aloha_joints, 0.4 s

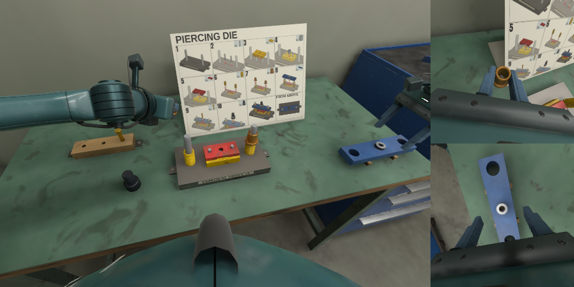R joints 104 61 -119 59 -62 84 -110, 493 -487 932, -6 24 -97, 97 23 0, 78. L joints 87 48 -95 119 -146 59 72, 548 125 985, 77 -22 -60, -28 -96 0, 26. Torso joints 379. Base. Head 0 47. Camera 109 0 1306, 68 0 -73, 0 -100 0
[1.519, 0.841, -1.664, 2.074, -2.541, 1.027, 1.256, 0.23, 1.818, 1.066, -2.080, 1.037, -1.083, 1.470, -1.924, 0.70, 0.379, 0.000, 0.000, 0.000, -0.001, 0.821]

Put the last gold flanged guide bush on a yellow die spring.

[1.570, 0.771, -1.631, 2.348, -2.530, 1.315, 1.429, 0.00, 1.817, 1.066, -2.080, 1.037, -1.083, 1.470, -1.924, 0.71, 0.379, 0.000, 0.000, 0.000, -0.001, 0.820]
